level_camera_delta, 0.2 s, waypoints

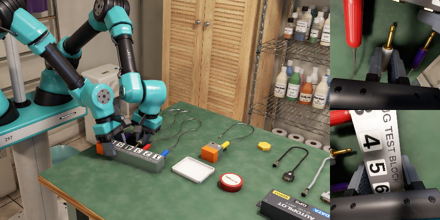R -154 667 1067, 30 94 -17, -49 0 -87, 52. L -67 673 1139, -19 98 3, -88 -18 45, 15. Camera 694, 1 44 90, 100 -2 0

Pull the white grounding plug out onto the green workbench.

R500500500500501500490 L500506501499501496486
